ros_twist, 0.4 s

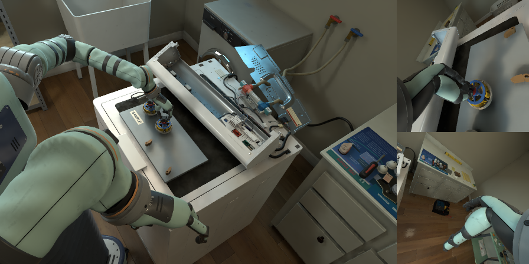R 467 -160 529, 0 0 -100, 100 0 0, 81, tips 13 -10 103, 18 89 104, 3 90 105. L 368 452 87, -1 1 -100, -99 14 1, 6, tips 15 -27 104, 15 -54 105, 6 -37 54. Base. Camera 479 -320 969, 3 63 -77, 99 9 11

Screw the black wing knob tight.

right_twist: {linear: {x: 0.002, y: 0.000, z: -0.001}, angular: {x: 0.00, y: 0.00, z: 0.00}}
right_gripper: {position: 0.081}
right_thumb: {thumb_x: 0.000, thumb_y: 0.000, thumb_z: 0.000}
right_index: {index_x: 0.000, index_y: 0.000, index_z: 0.000}
right_middle: {middle_x: 0.000, middle_y: 0.000, middle_z: 0.000}
left_twist: {linear: {x: 0.005, y: 0.002, z: 0.001}, angular: {x: -0.02, y: 0.00, z: -1.95}}
left_gripper: {position: 0.000}
left_thumb: {thumb_x: -0.003, thumb_y: 0.003, thumb_z: 0.002}
left_index: {index_x: 0.000, index_y: 0.000, index_z: 0.000}
left_middle: {middle_x: 0.000, middle_y: -0.002, middle_z: -0.002}
cmd_vel: {linear: {x: 0.000, y: 0.000}, angular: {z: 0.000}}
